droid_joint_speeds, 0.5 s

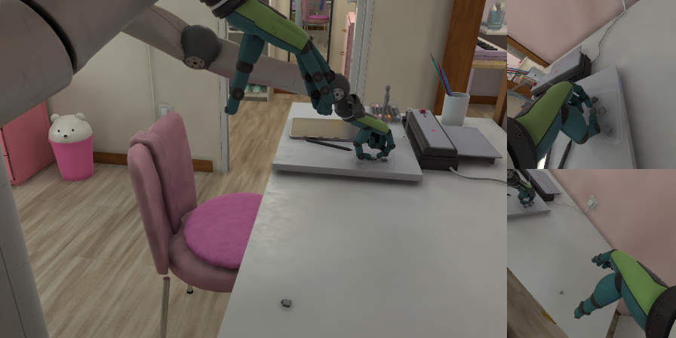R joints 71 23 -63 105 48 -88 48, 554 0 1068, 0 0 -100, 93 38 0, 96, tips 15 -12 123, 21 106 124, 4 106 125, -13 107 122, -28 104 102. L joints 54 28 -27 23 31 -35 13, 723 523 783, 6 4 -100, -91 -41 -7, 6, tips 18 -31 106, 18 -61 107, 6 -44 64, -10 -43 57, -22 -41 52. Camera 647 -549 1231, -20 89 -42, 98 22 1

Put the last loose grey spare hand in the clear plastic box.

[0.00, 0.00, 0.00, 0.00, 0.00, 0.00, 0.00, 0.00, 0.000, 0.000, 0.000, 0.000, 0.000, 0.000, 0.000, 0.000, 0.000, 0.000, 0.000, 0.000, 0.000, 0.000, 0.000, -0.21, 0.20, -0.02, 0.73, 0.04, -0.39, 0.12, 0.94, 0.000, -0.002, 0.000, 0.000, -0.002, 0.000, 0.000, 0.001, 0.012, 0.001, 0.004, 0.007, -0.001, 0.002, 0.006]
